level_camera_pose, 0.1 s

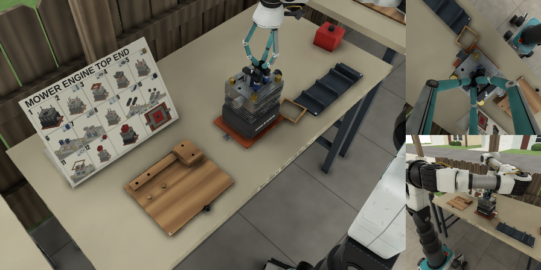R 175 773 887, 0 100 0, -54 0 -84, 11, tips 0 -12 199, 11 6 199, -10 6 199. Base. Camera 1024, 0 79 62, 100 0 0
R544693472500600500446500416011t500500500i500500500m500500500 B500500500

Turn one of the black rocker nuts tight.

R544693472500600500405500468000t500509497i487495495m512492495
